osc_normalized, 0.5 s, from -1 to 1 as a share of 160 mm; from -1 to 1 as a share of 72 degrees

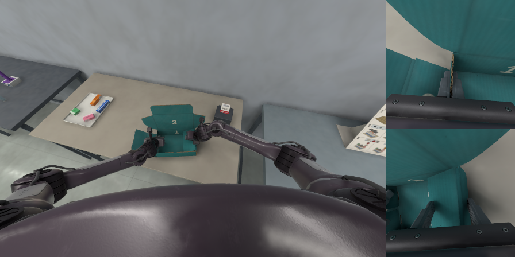R 489 -13 68, 33 28 -90, -2 -95 -30, 64. L 530 204 36, 72 0 -70, 1 -100 0, 2. Base. Camera 121 -5 790, 52 -3 -85, -5 -100 0

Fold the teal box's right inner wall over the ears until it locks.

[-0.009, -0.047, -0.175, -0.203, -0.061, -0.012, 0.56, 0.001, 0.003, -0.001, 0.000, 0.000, 0.000, 1.00, 0.000, 0.000, 0.000]
